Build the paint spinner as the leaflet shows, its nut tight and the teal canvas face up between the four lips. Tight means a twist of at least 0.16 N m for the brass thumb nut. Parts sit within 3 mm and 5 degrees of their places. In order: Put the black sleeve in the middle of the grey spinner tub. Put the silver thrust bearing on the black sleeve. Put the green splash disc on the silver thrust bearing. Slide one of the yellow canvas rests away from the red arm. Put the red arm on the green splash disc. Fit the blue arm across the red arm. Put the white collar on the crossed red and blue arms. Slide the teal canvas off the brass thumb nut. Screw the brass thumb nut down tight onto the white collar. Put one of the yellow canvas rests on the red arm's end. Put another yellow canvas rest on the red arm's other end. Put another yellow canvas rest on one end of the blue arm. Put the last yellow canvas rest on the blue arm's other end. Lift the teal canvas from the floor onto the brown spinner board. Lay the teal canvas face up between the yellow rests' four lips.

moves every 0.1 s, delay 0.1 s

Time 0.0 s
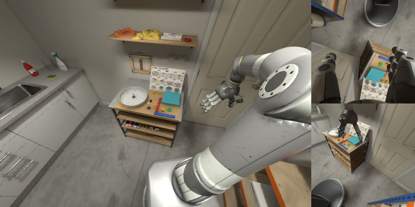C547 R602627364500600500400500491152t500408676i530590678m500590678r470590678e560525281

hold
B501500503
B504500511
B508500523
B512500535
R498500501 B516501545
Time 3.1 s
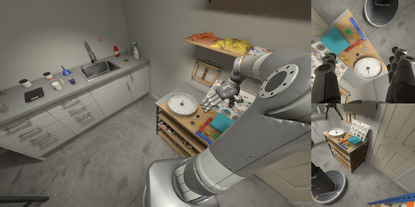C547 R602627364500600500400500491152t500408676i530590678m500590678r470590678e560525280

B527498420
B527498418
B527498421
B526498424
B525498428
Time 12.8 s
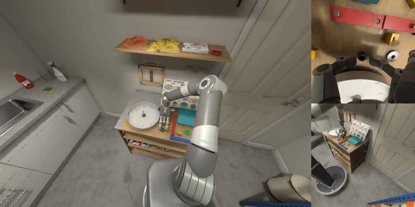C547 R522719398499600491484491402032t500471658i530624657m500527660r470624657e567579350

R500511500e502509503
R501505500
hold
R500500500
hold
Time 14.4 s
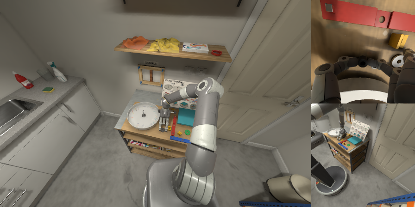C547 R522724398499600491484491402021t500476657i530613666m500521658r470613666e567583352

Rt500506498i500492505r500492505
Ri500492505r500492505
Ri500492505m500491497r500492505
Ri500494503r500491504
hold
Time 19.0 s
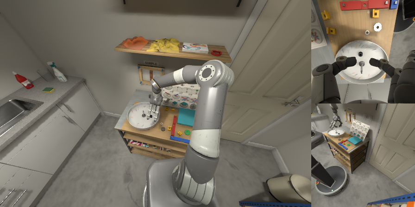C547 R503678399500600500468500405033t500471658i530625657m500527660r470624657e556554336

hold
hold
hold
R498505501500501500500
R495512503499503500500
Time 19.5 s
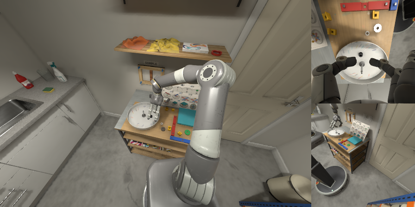C547 R504678399500600500467500405033t500471658i530625657m500527660r470624657e556554336

R490522506499506500500
R485531508499508500500
R481538509499509501500
R480540510499510501500e488533525
R482540510499510501500e488533523
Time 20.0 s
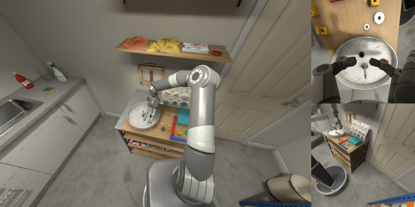C547 R496694403499600497455497411033t500471658i530625657m500527660r470624657e551564345

R484536510499509501500
R487527507499507501500
R491517504500504501500
R497508502
hold
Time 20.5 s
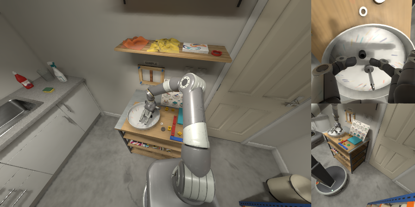C547 R489709407498600495444494418033t500471658i530625657m500527660r470624657e545578354

R500499500
R500499500500501500500
hold
hold
R499505500
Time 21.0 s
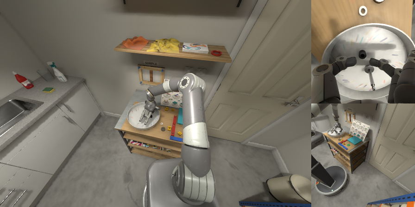C547 R489709407497600495443495418033t500471658i530625657m500527660r470624657e544579354

R498511500501499500500
R499518500
R500522499
R500518499500500501500
R500511500
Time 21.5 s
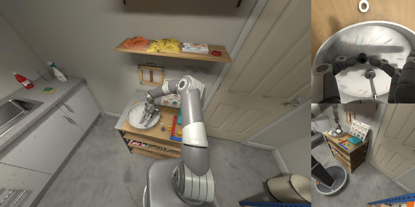C547 R489717407497600496444495418033t500471658i530625657m500527660r470624657e543583356

R500505500
hold
R500500500
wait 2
R500500500t500507500m500491500
R500501500m500490500
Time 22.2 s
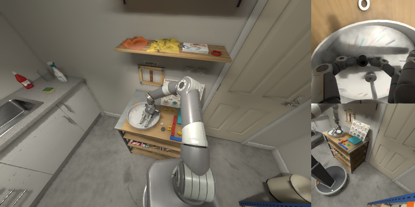C547 R489720407497600496444495418033t500471658i530625657m500527660r470624657e543585357

Rm500495500
R500499500t500499499
R500500500t500500498i500499501m500496497r500498502
Rt500503497i500495504m500491495r500493506
Rt500505497i500491508m500490495
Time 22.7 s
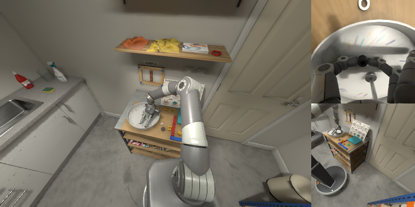C547 R489720407497600496444495418023t500474658i530624657m500520660r470624658e543585357

R500499500t500505498r500492506
Rt500506498i500492506r500492506
Ri500492506r500492506
Ri500492506m500491497r500492505
Ri500492505r500492505
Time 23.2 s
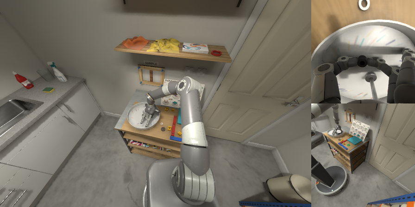C547 R489720407497600496444495418020t500475657i530612667m500519659r470611667e543585357

R500498500i500496503r500492505
R500492500i500498501r500492505
R500484500i500497502r500492504
R498469500i500499500
R495458500
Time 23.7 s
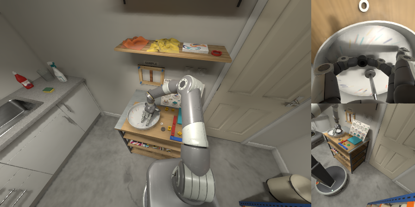C547 R488714407497600496444495418020t500475657i530604673m500519660r470600674e543583356

R485456502i500505497r500496502
R474461505
R465472507
R463483507
R473497505e483510505
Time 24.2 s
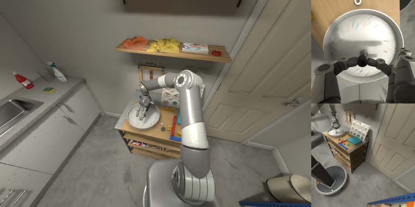C547 R476694409497600496444495418020t500475657i530607671m500519660r470595676e538573352

R486507503e492512505
R495508502
hold
hold
hold
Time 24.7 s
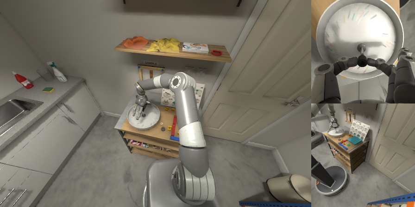C547 R470695411497600496444495418020t500475657i530608671m500519660r470595677e533577354

hold
R501506499
R501512498500500499500
R500516499
R500518500
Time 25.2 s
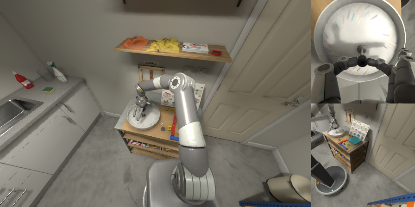C547 R470699410498600496444495418020t500475657i530608671m500519660r470595677e533578354

R500518500
R500519500
R501519500
R501519500
R501518500
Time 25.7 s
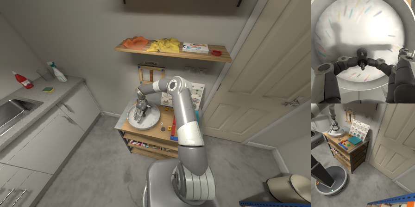C547 R470709410498600496443495418020t500475657i530608671m500519660r470595677e531584357

R501517500
R501513500500500500500
R501508500
R501504499
hold
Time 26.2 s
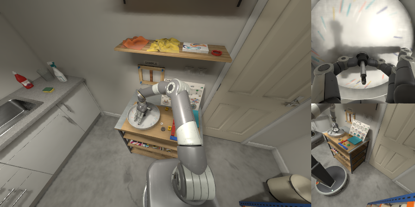C547 R470716410498600496444495418020t500475657i530608671m500519660r470595677e530589358

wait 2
Rt500503499m500495498
R500499500t500501500m500499500
Rt500498500m500501500
R501501499t500497500m500502500
Rt500496500m500503499
R500500500t500492500i500505497m500510500r500509496
Rt500490501i500511492m500513500r500517491
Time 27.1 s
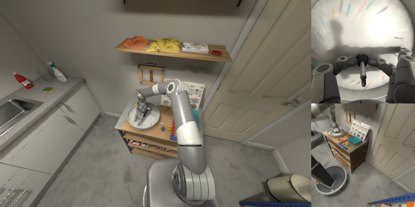C547 R470717410498600496444495418026t500473658i530608671m500521660r470595677e530589358

Rt500492500r500518489
Ri500506495r500514491
R500499500t500498501i500505495r500512491
R501493500t500499500i500507494r500511491
R503486498i500508494r500506495
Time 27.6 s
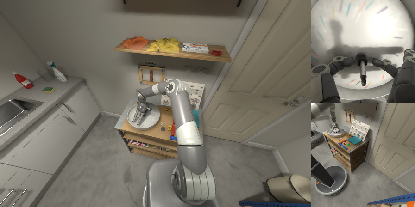C547 R470716410498600496444495418047t500463658i530617664m500534660r470617663e529589358

R510480492r500505496
R519479485r500505496
R529485476501500499500r500503497
R537493470
R540497467i500502498e530475486
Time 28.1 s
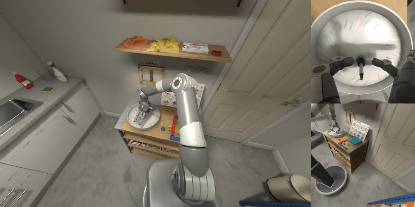C547 R478708404498600497443496418048t500463658i530623658m500534660r470624658e537577354

R541498467500500500500e529476485
R540499467501500499500e525476483
R540499467501500499500e522477482
R540498467
R540499468500500499500
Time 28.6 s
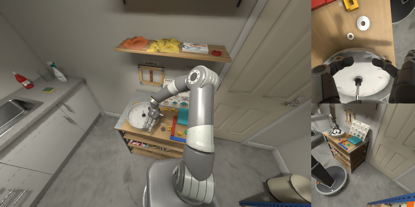C547 R500707386499600499443499418048t500463658i530623659m500534660r470625657e551563345

R535507471
R527515477500500500500
R516519487500500500500
R508518494
R502511498
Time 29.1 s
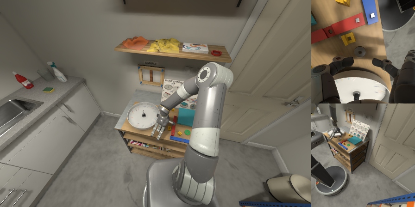C547 R517712372499600500443500418048t500463658i530623659m500534660r470625657e557558340

hold
hold
R500500500
hold
hold
hold
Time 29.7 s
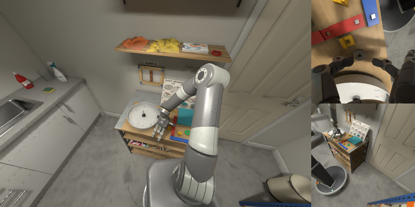C547 R518715372500600500443500418048t500463658i530623659m500534660r470625657e556560341

R500493500
R500485500
R500472500
R500461500
R500455499500500499500
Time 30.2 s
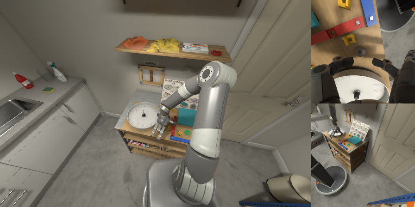C547 R518706372500600500443500418048t500463658i530623659m500534660r470625657e558555337

R499456499
R499466500
R500478500
R500489501
hold
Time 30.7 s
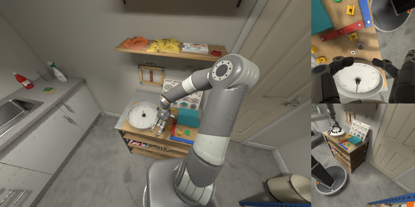C547 R517687371501600501443501418048t500463658i530623659m500534660r470625657e560544323

hold
hold
hold
R500507500
R501517501
R501532504
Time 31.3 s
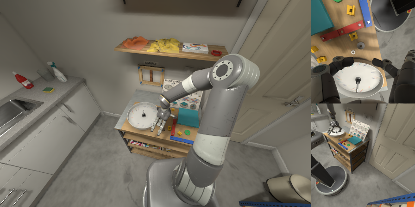C547 R517688372500600500443500418048t500463658i530623659m500534660r470625657e560544324

R501543505
R501548504e497531532
R501547504500501501500e495532530
R502537503e493524522
R501524502e494516514
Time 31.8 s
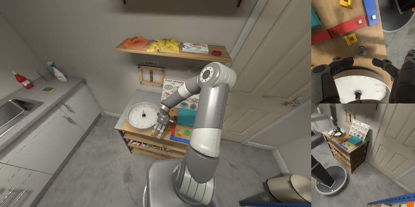C547 R518711374500600499443499418048t500463658i530623659m500534660r470625657e558558339

R500511501e496508506
R500503500e498502501
Re499499500
hold
hold
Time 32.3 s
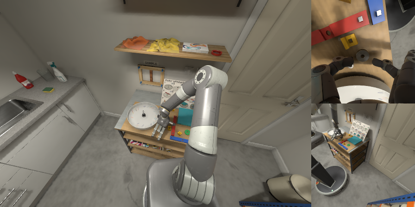C547 R518717374500600500443500418048t500463658i530623659m500534660r470625657e556563343

hold
hold
R501503500500499499500
R501508500
R500513500
R500515500
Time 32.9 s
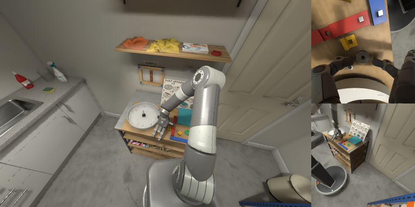C547 R519720374500600500443500418048t500463658i530623659m500534660r470625657e556564344

R500512500
R500508500501500500500
R500504500
hold
hold
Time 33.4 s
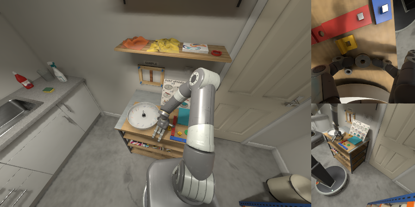C547 R519725374500600500443501418048t500463658i530623659m500534660r470625657e553567347

R500494500
R500485500
R500472500
R500463500
R500467499
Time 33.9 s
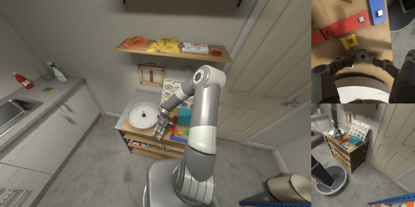C547 R518716374500600501443501418048t500463658i530623659m500534660r470625657e555563343

R500478499
R500489501
hold
R500500500
hold
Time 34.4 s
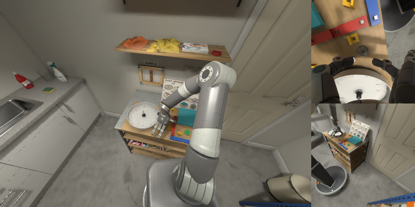C547 R518708374500600500443501418048t500463658i530623659m500534660r470625657e558556337

hold
R500504500
R500509500
R499516500
R499520500
R500518500499500501500
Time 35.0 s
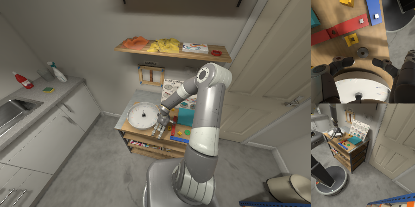C547 R518713374500600500443500418048t500463658i530623659m500534660r470625657e557558340

R500513499
R501506499
R500502500
hold
hold
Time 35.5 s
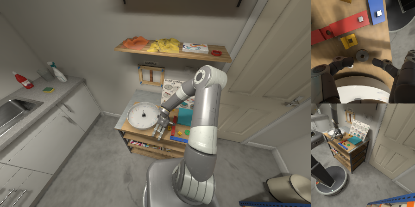C547 R518718374500600499444499417048t500463658i530623659m500534660r470625657e556563343

hold
R500503500501500500500
R501507500e498504503
R501512500e498509506
R500514501e496510508
R499512500e495509507
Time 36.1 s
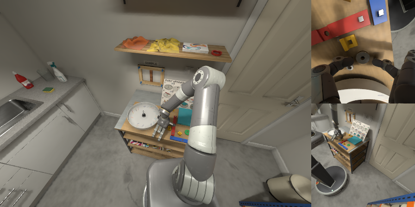C547 R519721374500600500443500418048t500463658i530623659m500534660r470625657e555565345

R500509500e496506505
R500504500e498503502
Re499500500
R500500499
hold
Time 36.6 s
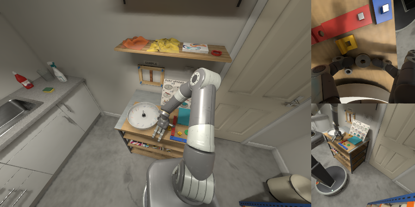C547 R518725374500600500443500418048t500463658i530623659m500534660r470625657e554567347

R500500500500501499500
hold
R500500500500500500500
Rt500504500i500502498m500496500
Rt500510500m500495500
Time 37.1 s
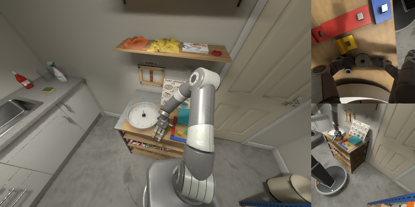C547 R519725374500600500443500418048t500463658i530623659m500534660r470625657e553567347

R500501500m500495500
Rt500506500m500495500
R500500500t500499500m500498500
Rt500501499i500501499m500494498r500497503
R500501500t500504498i500496503m500491497r500493506
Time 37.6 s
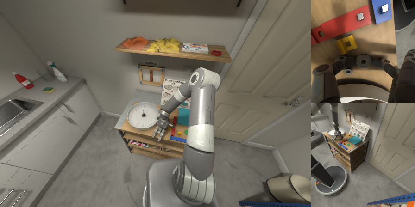C547 R518725374500600500443500418038t500469658i530622659m500531660r470625657e553567347

Rt500505497i500493506m500490496r500493506
R500499500t500506498i500492506m500490497r500492506
Ri500494504r500492506
Ri500495503r500492506
Ri500494504r500492506
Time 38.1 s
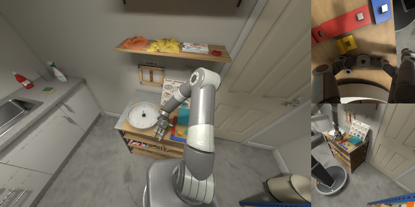C547 R518725374500600500443500418036t500470658i530611668m500529660r470617664e553567347

Ri500492505
R501499501
R501494501r500492505
R500487501
R498475502501502499500i500498501r500492505
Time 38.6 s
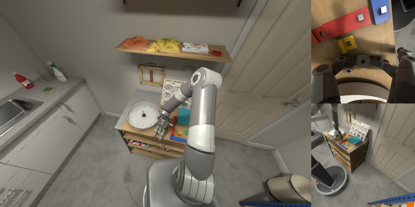C547 R519723374500600500443500418036t500470658i530603673m500529660r470610668e554567346

R494465504500505500500r500492505
R486464510500512500500i500498501r500492505
R478470517500520500500i500498501r500493504
R469477524500526500500
R463483527499531500500e480503507
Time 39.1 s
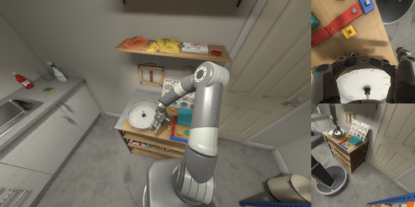C547 R511706380500600501425501434035t500470658i530600674m500529660r470600675e553557339

R462486528499533500500e477507509
R463487529500533500500e474507508
R463486528501533500500
R462485528501533500500
R462486528500532500500
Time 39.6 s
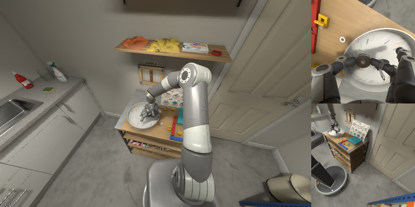C547 R490698396500600500400500492035t500470658i530600674m500529660r470599675e540560343

R463487529500532500500
R466490526501530500500
R470495522501526500500
R481503515501517501500
R491509508501508501500
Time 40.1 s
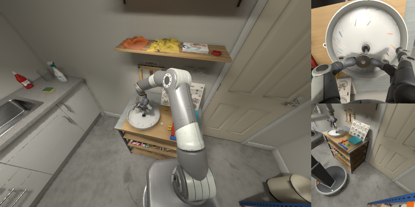C547 R471693410501600500411501546035t500470658i530600674m500529660r470599675e523567347

R498507503500503500500
hold
hold
hold
hold
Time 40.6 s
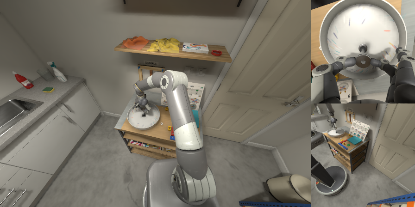C547 R470696411501600500413501550035t500470658i530600674m500529660r470599675e521570348

hold
R500505499501500500500
R501511498
R501516499501499499500
R500518500
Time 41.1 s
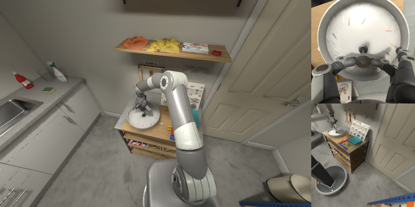C547 R470699411501600501413500550035t500470658i530600674m500529660r470599675e520570349

R499518500
R500518500
R501518500
R500516500
R500512500
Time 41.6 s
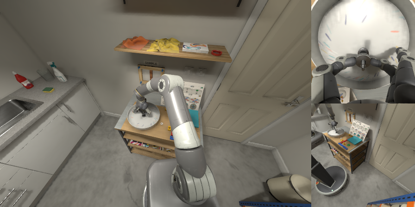C547 R470709411502600501413501549035t500470658i530600674m500529660r470599675e518576351

R500508500
hold
hold
hold
Rt500505498i500499500m500493497r500499500
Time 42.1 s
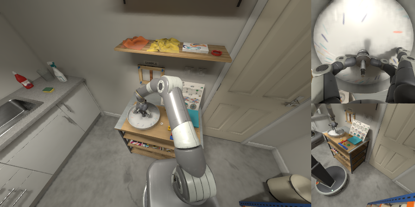C547 R470712411502600501413501549035t500470658i530600674m500529660r470599675e517579352

Rt500502499m500498499
Rt500499500i500501500m500501500r500501500
R500500500t500498500i500501500m500502500r500501500
Rt500496500m500503500
Rt500495500m500504500
Rt500492505i500512493m500507505r500512492
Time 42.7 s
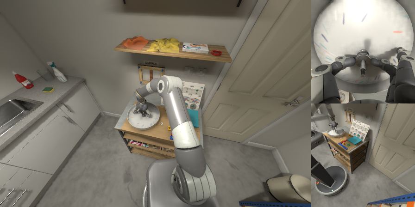C547 R470712411501600501413501549040t500468658i530600675m500531660r470599675e517579352

Rt500494505i500514491r500519488
Ri500512492r500520487
R501499500i500513490m500500501r500514489
R501493499i500514489r500507494
R500485499r500505496
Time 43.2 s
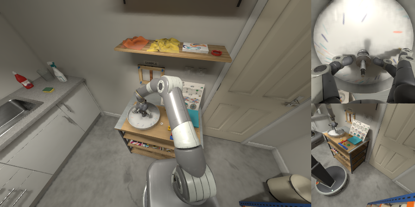C547 R470712411502600501413501549054t500460663i530612667m500538665r470619662e518579352

R500471500i500505496r500503497
R501460500500501500500i500503497r500505496e510477490
R506458498500505500500
R513464495500510500500
R523478490499518501500i500503497
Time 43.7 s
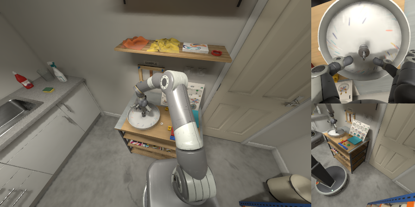C547 R471696410501600502415500552054t500460663i530622659m500537665r470624658e521568348

R534493485499526501500i500504496
R542504483500532500500
R545509482500535500500
R544511481499535501500
R545511481499535500500
